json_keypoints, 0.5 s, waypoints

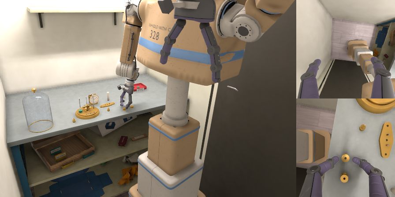R -37 -479 834, 26 -1 -97, -3 -100 0, 34, tips 0 -26 146, 0 25 146. L 332 309 1368, 0 0 -100, 0 -100 0, 126, tips 0 75 146, 0 -74 147. Base. Camera 701 608 1507, -59 -68 -43, -77 64 4
{"right": {"points": [-68.9, -477.8, 949.6, -36.5, -451.3, 833.8, -38.3, -505.8, 833.7], "thumb": [0.0, -25.7, 146.2], "index": [0.0, 25.4, 146.3]}, "left": {"points": [332.5, 308.6, 1487.8, 332.2, 235.5, 1367.8, 332.1, 381.6, 1367.7], "thumb": [0.0, 74.5, 146.0], "index": [0.0, -74.0, 146.6]}, "base": [0.0, 0.0, 0.000]}

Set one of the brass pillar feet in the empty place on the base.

{"right": {"points": [-68.5, -477.3, 933.6, -36.5, -451.3, 817.7, -38.3, -505.8, 817.8], "thumb": [0.0, -26.3, 146.2], "index": [0.0, 25.9, 146.3]}, "left": {"points": [332.2, 309.0, 1487.9, 332.1, 235.9, 1367.9, 332.0, 382.0, 1367.9]}, "base": [0.2, 0.6, 0.001]}
